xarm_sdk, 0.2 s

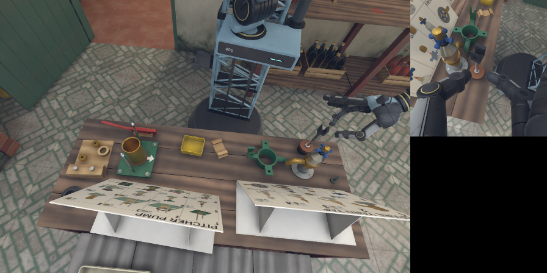R 425 420 174, 25 -67 -70, -93 -36 0, 26, tips 0 -26 176, 30 122 159, 0 24 178, -30 125 157. Base. Camera 964 27 780, -50 -10 -86, -27 96 5
arm.set_servo_cartesian([425.1, 419.6, 174.1, 179.8, -45.6, -69.0])
arm.set_gripper_position(145)
arm.move_thumb(0.0, -25.7, 176.1)
arm.move_index(30.3, 121.9, 159.5)
arm.move_middle(0.0, 23.6, 177.9)
arm.move_ring(-30.3, 125.0, 156.6)
base.move(0.0, 0.0, 0.0)

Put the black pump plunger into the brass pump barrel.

arm.set_servo_cartesian([425.7, 419.2, 155.8, 180.3, -45.4, -70.1])
arm.move_thumb(0.0, -25.6, 176.2)
arm.move_index(30.3, 126.1, 155.3)
arm.move_middle(0.0, 23.1, 178.0)
arm.move_ring(-30.3, 124.3, 157.0)
